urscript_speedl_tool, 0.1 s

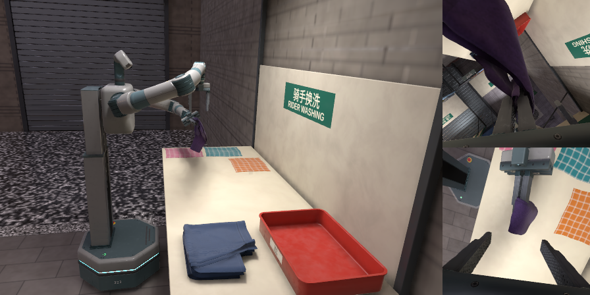R -131 345 1963, 0 100 0, 93 0 36, 100. L -145 440 1997, 36 0 -93, 82 -48 32, 6. Base. Camera 775, 1 29 96, 100 -4 0

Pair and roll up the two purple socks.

speedl(in_tool([0.000, 0.000, 0.000, 0.00, 0.00, 0.00]), a=5) # right
rq_move(55) # right
speedl(in_tool([0.000, 0.000, 0.000, 0.00, 0.00, 0.00]), a=5) # left
rq_move(254) # left
set_base([0.000, 0.000, 0.00])
